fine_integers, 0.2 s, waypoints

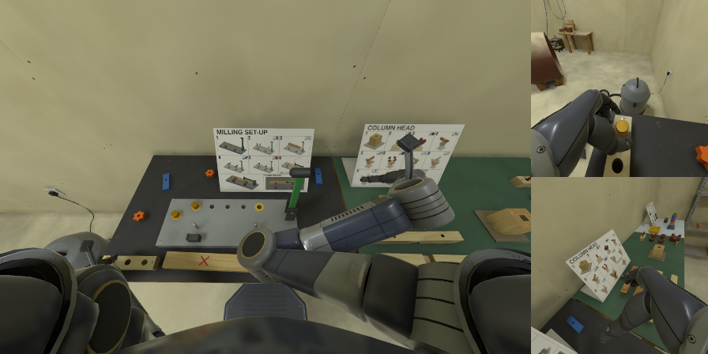R 400 -340 302, 63 11 -77, 17 -98 0, 96, tips 15 -12 123, 21 106 124, 4 106 125, -13 107 122, -28 104 102. L 225 571 36, 55 25 -79, 42 -91 1, 32, tips 15 -14 124, 15 -78 125, 6 -44 74, -10 -40 66, -21 -39 60. Base. Head 0 54. Camera 104 1 715, 58 0 -81, 0 -100 0
40011,-33950,30243,-28900,-2522,-10423,9600,1496,-1204,12306,2111,10565,12424,396,10633,12532,-1254,10668,12163,-2814,10436,10223,22521,57054,3563,-27888,-6161,-9466,3187,1480,-1416,12450,1470,-7839,12544,600,-4368,7418,-975,-4031,6595,-2148,-3914,5974,0,0,0,-6,9501

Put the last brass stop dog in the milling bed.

39999,-33961,30247,-28901,-2523,-10424,9600,1492,-1200,12307,2112,10562,12425,393,10631,12533,-1256,10666,12164,-2815,10434,10224,22593,56982,1922,-27859,-5986,-9499,2316,1476,-2010,12449,1479,-7102,12547,598,-4379,7344,-978,-4033,6589,-2093,-3945,5808,27,-36,-3,-10,9499
